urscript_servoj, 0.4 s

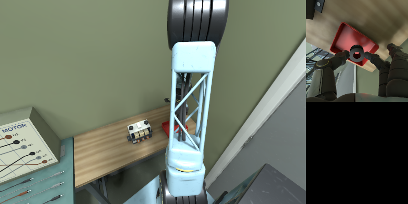R joints 33 19 -14 129 9 32 20, 404 -340 945, 1 -1 -100, 30 -95 1, 40, tips 0 -33 175, 30 95 176, 0 30 177, -30 100 175. Torso joints 489. Camera 8 153 1648, 61 -44 -66, -59 -81 0
servoj([0.5704, 0.3292, -0.2379, 2.2573, 0.1499, 0.5582, 0.3445])
rq_move(188)
set_thumb([0.000, -0.033, 0.175])
set_index([0.030, 0.095, 0.176])
set_middle([0.000, 0.030, 0.177])
set_ring([-0.030, 0.100, 0.175])
set_torso([0.489])

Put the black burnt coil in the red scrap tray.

servoj([0.5694, 0.3379, -0.2385, 2.2607, 0.1453, 0.5478, 0.3388])
rq_move(213)
set_thumb([0.000, -0.009, 0.167])
set_middle([0.000, -0.005, 0.163])
set_ring([-0.030, 0.098, 0.175])
